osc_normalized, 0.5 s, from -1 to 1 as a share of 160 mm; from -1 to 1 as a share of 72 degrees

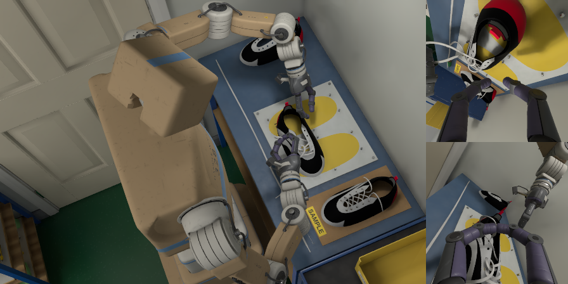R 347 63 136, 30 94 -16, 72 -11 68, 0, tips 0 -8 131, 0 4 132. L 461 112 123, 4 -56 -83, 75 56 -35, 20, tips 0 19 146, 0 -18 146. Base. Camera 51 -580 1660, 5 43 -90, 92 -37 -12

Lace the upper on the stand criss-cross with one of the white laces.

[-0.016, -0.021, -0.078, 0.070, -0.163, 0.002, 1.00, 0.000, 0.000, 0.000, 0.000, 0.000, 0.000, 0.000, 0.000, 0.000, 0.000, 0.000, 0.000, 0.68, 0.000, 0.000, 0.000, 0.000, 0.000, 0.000, 0.000, 0.000, 0.000]
